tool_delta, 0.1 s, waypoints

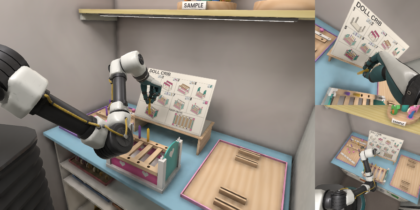R -27 344 842, 1 100 2, 67 -2 74, 3, tips 15 38 125, 24 56 125, 6 56 125, -10 41 61, -21 40 55. Base. Camera 601, 1 40 92, 100 -3 0

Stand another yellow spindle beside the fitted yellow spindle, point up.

R501501500500500500497t500506498i499498499m500497499r500500500l500500500 B494506462
